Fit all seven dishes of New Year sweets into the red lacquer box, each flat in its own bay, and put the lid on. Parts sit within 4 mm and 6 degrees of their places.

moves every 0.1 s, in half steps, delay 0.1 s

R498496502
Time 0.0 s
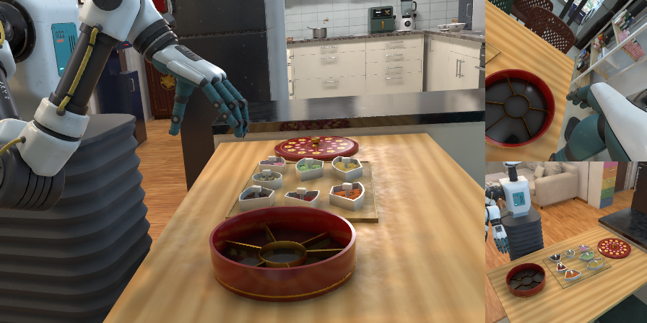C517 R484545440500600500596500473096t515488623i521606624m504606625r487607622l472604602e413555424

hold
R500496504
R500498506502502498500
R502498508504504498500
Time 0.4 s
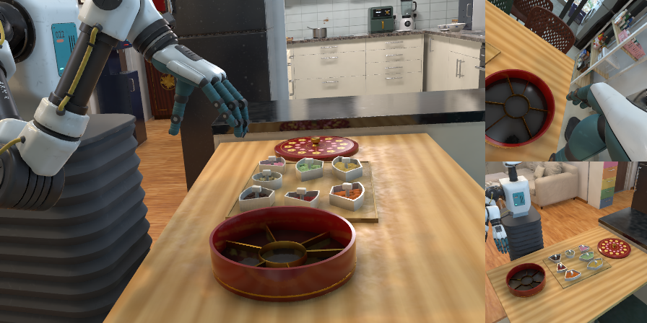C517 R484545440500600501596500473096t515488623i521606624m504606625r487607622l472604602e413555423

R502498508506504498500
R504496510508506496500
R504496512510506496500
R506496514512508496500
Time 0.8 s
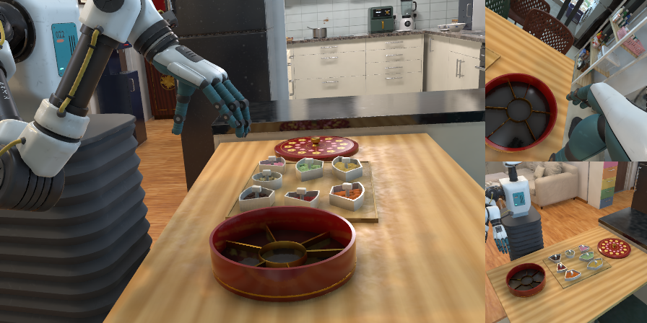C517 R485545441502600505595500470096t515488623i521606624m504606625r487607622l472604602e412555424

R506496516514510494500
R508498518516510494500
R508496518516512494500
R510496520520512492500
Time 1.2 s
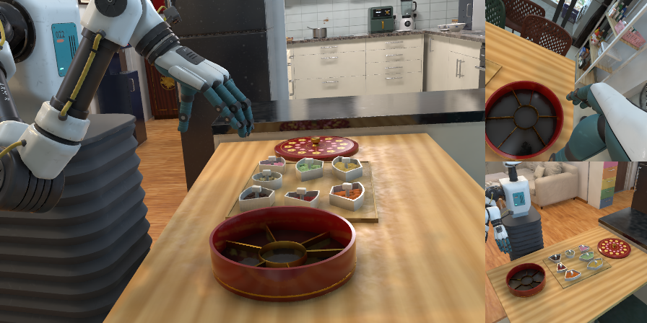C517 R486545444506599515593500464096t515488623i521606624m504606625r487607622l472604602e412556424

R508494520522514492500
R510494520524516492500
R510494524526516494500
R512494526528516494500
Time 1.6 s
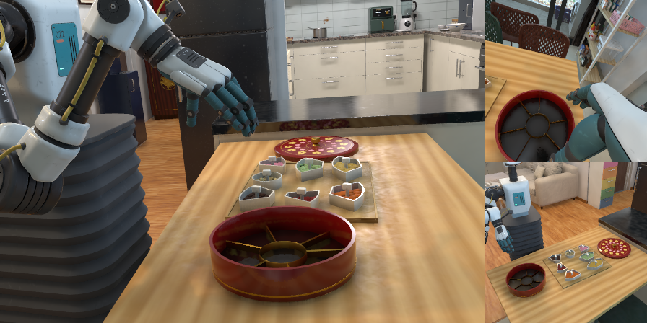C517 R489544448514594530589501454096t515488623i521606624m504606625r487607622l472604602e411557425

R512492526530518494500
R512488526534520492500
R512488526536520494500
R512488526538522494500
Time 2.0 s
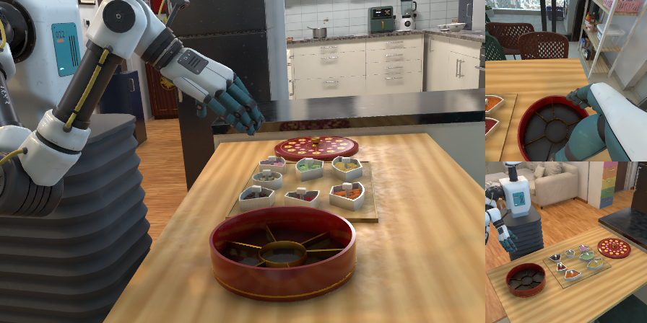C517 R492542454523585547582509444096t515488623i521606624m504606625r487607622l472604602e410558426

R512486526540522496500
R512484528542522496500
R512484526546522496500
R512482526548524498500
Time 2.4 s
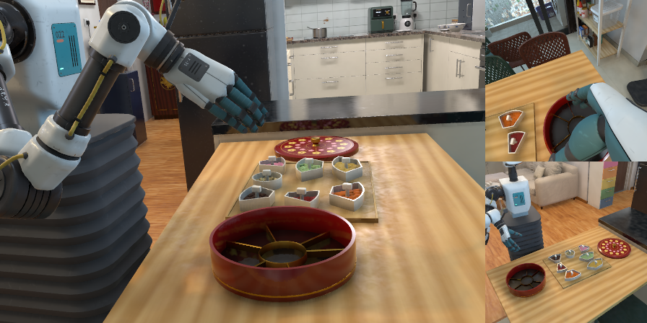C517 R495539459535568565573524436096t515488623i521606624m504606625r487607622l472604602e409560427

R510482524550524500500
R510480524552524500500
R510480520554524502500
R510478518556526504500
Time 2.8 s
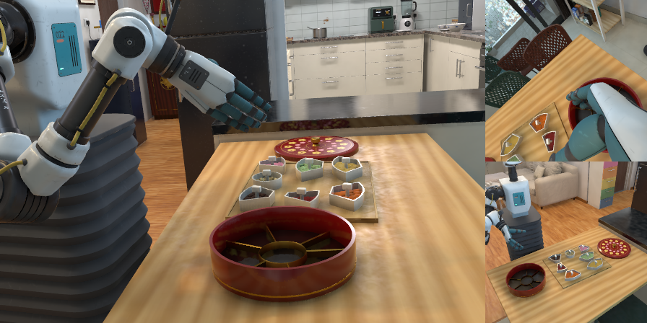C517 R498535464547541578563546437096t515488623i521606624m504606625r487607622l472604602e407562428

R510478516560526506500
R508476516562524508500
R508478512564524510500
R506478510564524510500
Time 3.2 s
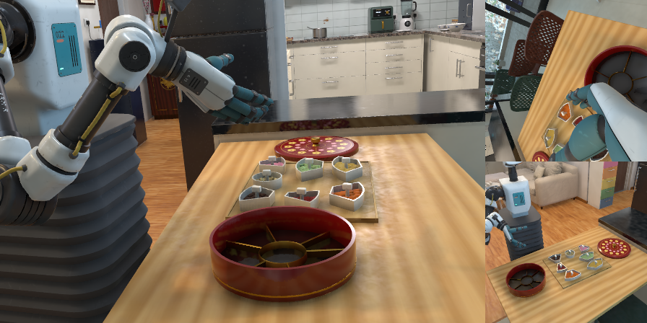C517 R501530467560510579550573453096t515488623i521606624m504606625r487607622l472604602e405564430

R506480508566522512500
R504480506568520514500
R506482504572520515500
R504482500572520517500
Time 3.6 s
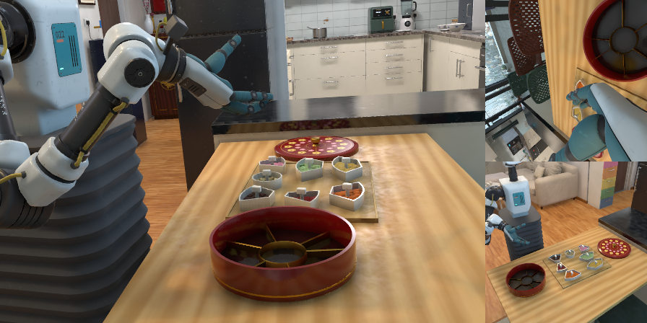C517 R503525467572481566537592486096t515488623i521606624m504606625r487607622l472604602e403566432

R504484498574520519500
R502488496576518521500
R502490496576516521500
R502492496578514523500
